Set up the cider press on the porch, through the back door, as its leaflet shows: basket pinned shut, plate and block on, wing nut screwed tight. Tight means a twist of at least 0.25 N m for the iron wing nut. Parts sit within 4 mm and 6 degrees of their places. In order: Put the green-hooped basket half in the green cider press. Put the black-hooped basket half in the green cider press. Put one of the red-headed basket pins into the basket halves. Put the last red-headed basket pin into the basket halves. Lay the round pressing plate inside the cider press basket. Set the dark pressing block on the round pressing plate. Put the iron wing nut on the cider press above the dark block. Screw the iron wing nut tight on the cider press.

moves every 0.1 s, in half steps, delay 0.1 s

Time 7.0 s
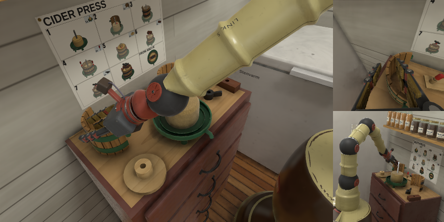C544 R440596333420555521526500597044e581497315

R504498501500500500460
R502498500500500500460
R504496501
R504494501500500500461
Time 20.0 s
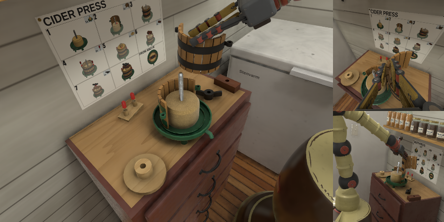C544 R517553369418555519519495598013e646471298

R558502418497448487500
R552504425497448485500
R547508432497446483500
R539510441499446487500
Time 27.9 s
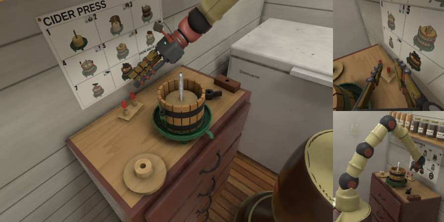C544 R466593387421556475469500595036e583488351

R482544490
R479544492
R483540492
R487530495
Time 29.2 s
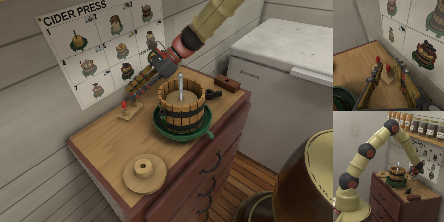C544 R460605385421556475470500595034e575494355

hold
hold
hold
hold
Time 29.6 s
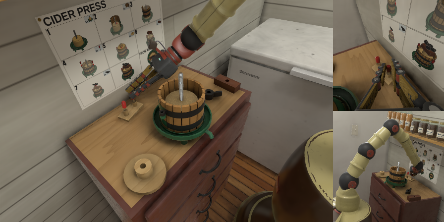C544 R460605385421556475470500595014e575494355

hold
hold
R502478500
R502456500
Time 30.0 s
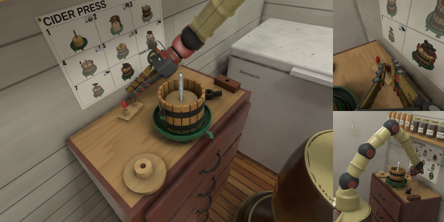C544 R460605385421556475470500595013e575494355

R511436498500498502500
R521430496500496502500
R544422495500492502500
R566418495498486500500
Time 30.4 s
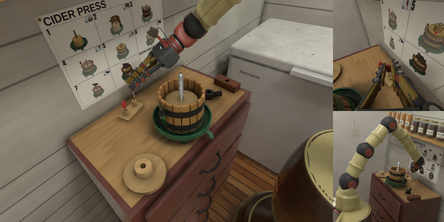C544 R463593385421555474469500595013e580490352

R583418493498484500500
R591424492498484498500
R596430489498484498500
R599434488498482498500
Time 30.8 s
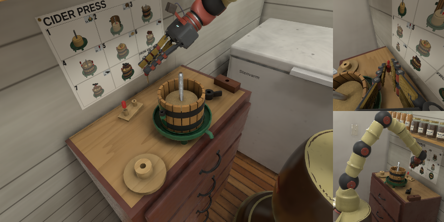C544 R480578383424555467460500592013e593482346

R601442484498480500500
R604448483500480500500
R609460478498480500500
R610476474498480500500
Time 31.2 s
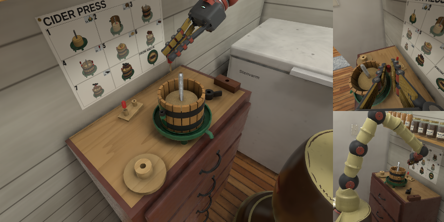C544 R500567381428555458450500586013e605477340

R597506473496480499500
R578530477496484497500
R546544485496488497500
R518540492
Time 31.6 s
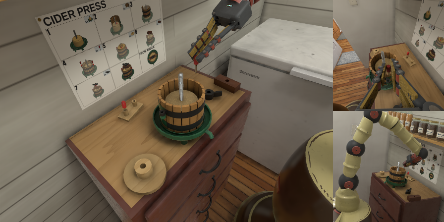C544 R518569376434555449440502580013e611475337

R505526497
hold
hold
hold
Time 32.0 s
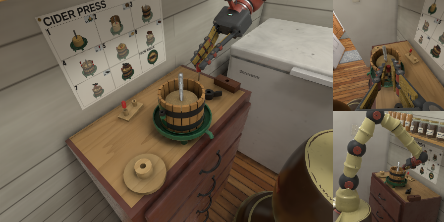C544 R519574376435555448439503579013e610476340

hold
R498504498502500502500
R498512498
R500516498502502502500
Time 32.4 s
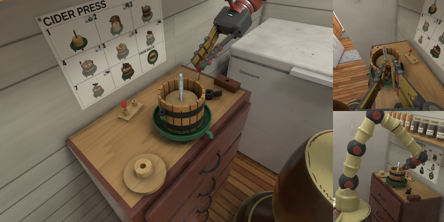C544 R519575376434555448439502579013e610476340

R502514498
R502514498
R500516498
R500516498
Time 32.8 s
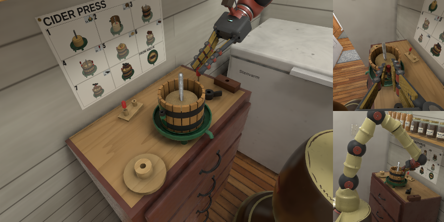C544 R519578376434554449440501580013e609477341

R500516498
R503516496
R503518496
R502518498
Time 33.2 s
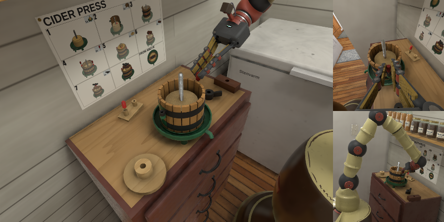C544 R519582376434554449439501580013e608478344

R502518498
R500510498
hold
hold
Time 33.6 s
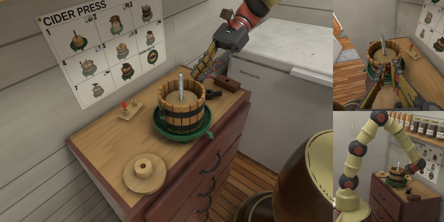C544 R519586376434554449440501580013e607479345

hold
R502498498
R502498498500500500516
hold
hold
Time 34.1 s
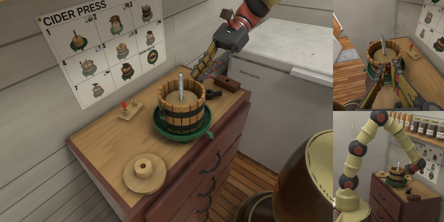C544 R519586376434555449440501580013e607479346

hold
hold
hold
hold
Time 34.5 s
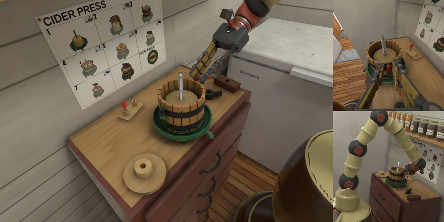C544 R519586376434555449440501580027e607479345

hold
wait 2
R507480504
R512462509500500500506
R509448514504508499500
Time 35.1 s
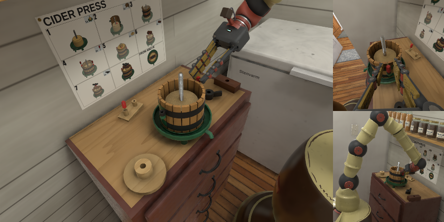C544 R519584376434554449440501580029e607478345

R495448515507518495500
R459454510508532491500
R423466504508542489500
R396484497506548491500
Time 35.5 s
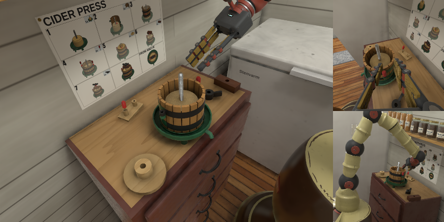C544 R515575379429559462453500588035e612475336

R389494493504550493500
R388502489501552496500
R392504488500554498500
R399508485500556500500
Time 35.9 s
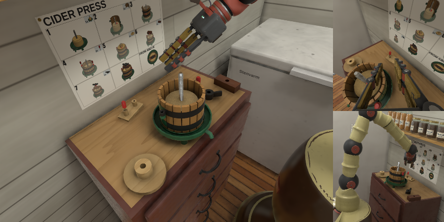C544 R492574378424563488485500599035e611474329

R406508482500556500500
R414510480500554500500
R423510478500554500500
R434510476500554502500
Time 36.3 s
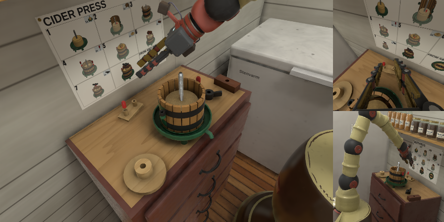C544 R474577375425564516522501598035e605474325

R442508474500554502500
R451508471500554502500
R457510471502554502500
R465514472504554503500
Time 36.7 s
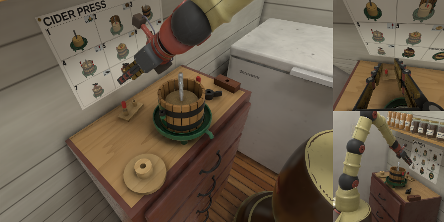C544 R462579370436564542556502583035e593477322

R471518473505552503500
R479522475505552503500
R484526478507552504500
R490532488509550504500
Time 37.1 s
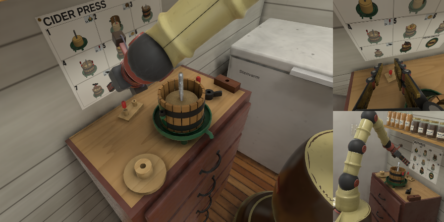C544 R456583364455561565582501557035e578483316

R495538497509546504500
R499538506508532502500
R500532510506518501500
R502516509
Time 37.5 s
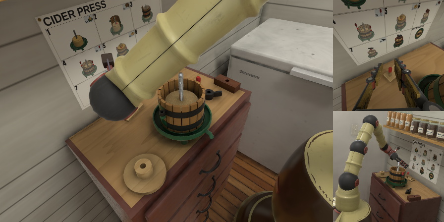C544 R454591364473557578595500532035e561493312

hold
R502496500
hold
hold
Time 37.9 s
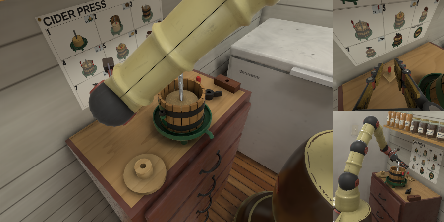C544 R454592364474556579595500531035e559494312

hold
hold
R503494505
hold
R504496503
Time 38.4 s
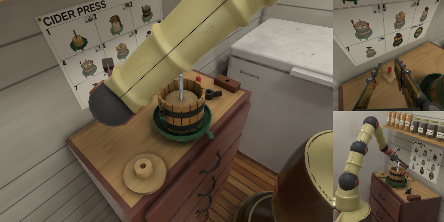C544 R454592365474556579595500531035e559495312

hold
hold
R500514508
R501530516
R499546522
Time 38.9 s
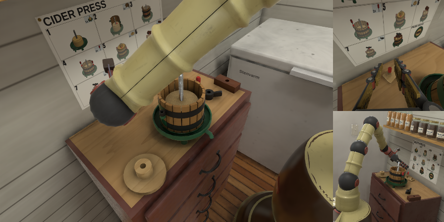C544 R454594365474556579595500531035e558495312

R497544522
R498542520
R499532516
R500516510
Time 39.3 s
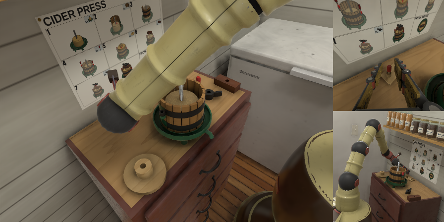C544 R453604370474556579595500531035e554499314

Re492520500
hold
R504496501500500500464
hold
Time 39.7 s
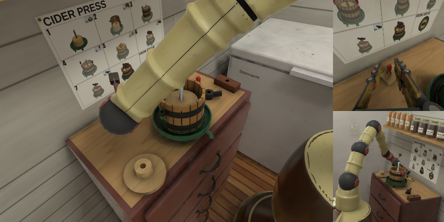C544 R453605370474556579595500531035e553501315

hold
hold
hold
hold
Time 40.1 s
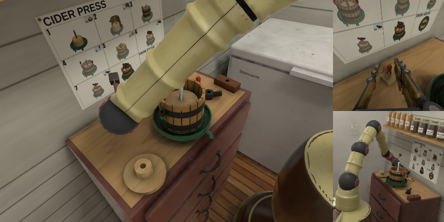C544 R453606370474556579595500531032e552501315

hold
hold
hold
hold
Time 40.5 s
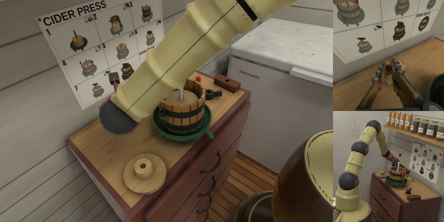C544 R453606370474556579595500531014e553501315

hold
hold
R502478500
R502458500500502500500
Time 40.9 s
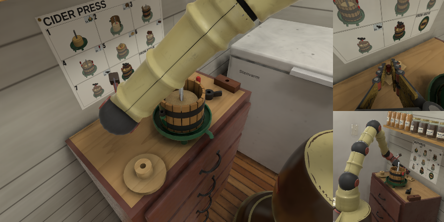C544 R453605370474556579595500531013e553501315

R507436497500508502500
R516430491502514502500
R533424478504528501500
R550420464504540499500
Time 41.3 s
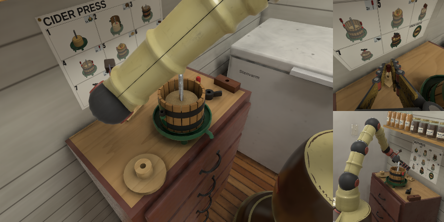C544 R455594369479555581597501525013e556497314

R564420450505546497500
R573426442503550496500
R580430439503552496500
R581432437503552496500
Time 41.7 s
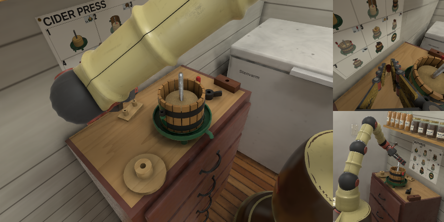C544 R467579359505554584600499494013e558496309

R581436435503552496500
R579448433503554496500
R567478442503550495500
R550508457503544495500
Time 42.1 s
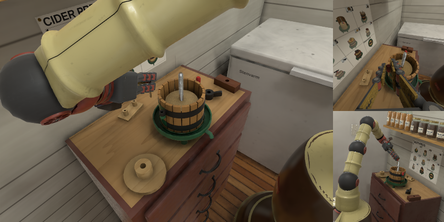C544 R483568346534552578592498461013e558496305

R529530477501528494500
R514534493500514498500
R506522501
R506506501
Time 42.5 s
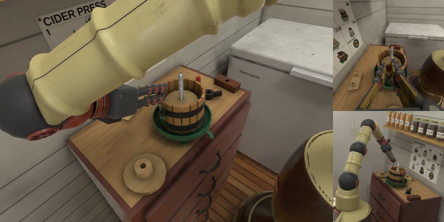C544 R487574341548550572584497446013e552501304

R504498501
hold
hold
hold
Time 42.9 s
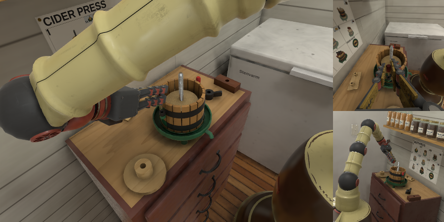C544 R487574341548551572584497446013e552501304

R504504501
R504510501500498500500
R504514503
R502514502
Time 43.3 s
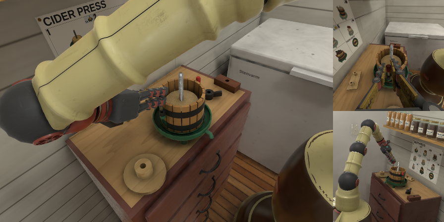C544 R487576341547550572585497447013e551501304

R504516501
R504516501
R504514501
R502514500
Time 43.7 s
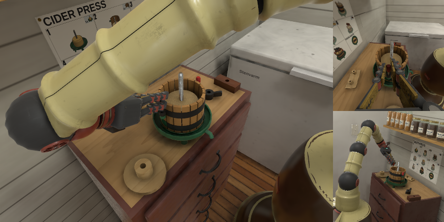C544 R487580341547550572585497447013e550502304

R502516500
R502518500
R504518503
R504518503
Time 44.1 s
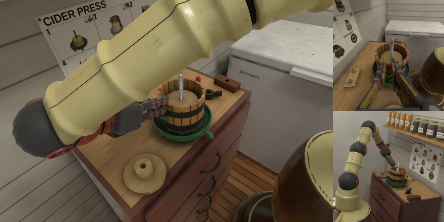C544 R487583341547550572585497447013e549504303

R504510501
hold
hold
hold
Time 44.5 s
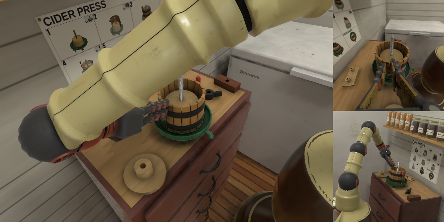C544 R487586341547550572585497447013e548504303

hold
R502498502500500500516
hold
hold
hold
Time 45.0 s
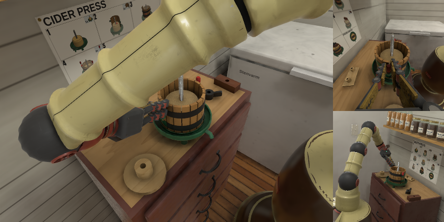C544 R487586341547550572585497447013e548505303

hold
R504496501
hold
hold
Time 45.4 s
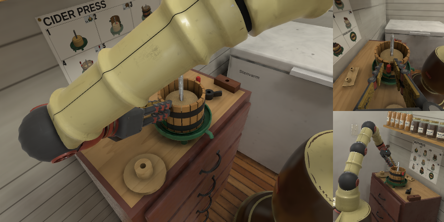C544 R487586341547550572585497447029e548505303

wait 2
R497480493
R491462484500498500538
R487452473502490502500
R487458467501478504500
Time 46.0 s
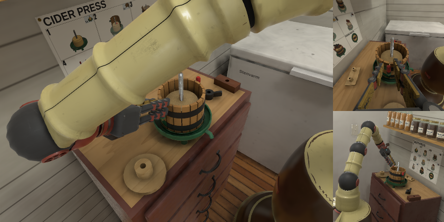C544 R486582339547550573585497448030e549504303

R487474452499464506500
R488494442497452504500
R489514434496446501500
R491524435494446501500
